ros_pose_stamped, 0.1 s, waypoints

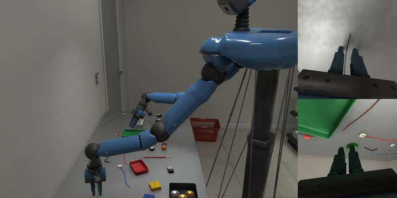R 700 38 112, 21 55 -81, -93 36 0, 13. L 482 613 34, 0 0 -100, 76 65 0, 20. Base. Camera -310 1348 853, 52 -79 -32, -84 -55 -2
right_pose: {position: {x: 0.6999, y: 0.0377, z: 0.1118}, orientation: {x: -0.536, y: 0.785, z: 0.174, w: 0.256}}
right_gripper: {position: 0.0125}
left_pose: {position: {x: 0.4819, y: 0.6127, z: 0.0341}, orientation: {x: 0.417, y: 0.909, z: 0.000, w: 0.001}}
left_gripper: {position: 0.0197}
base: {forward: 0.0000, left: 0.0000, turn_left: 0.000}

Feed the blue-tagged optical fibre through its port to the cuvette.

right_pose: {position: {x: 0.7002, y: 0.0371, z: 0.1119}, orientation: {x: -0.534, y: 0.787, z: 0.174, w: 0.256}}
left_pose: {position: {x: 0.4817, y: 0.6124, z: 0.0342}, orientation: {x: 0.418, y: 0.908, z: -0.002, w: 0.004}}
base: {forward: -0.0004, left: 0.0003, turn_left: 0.000}
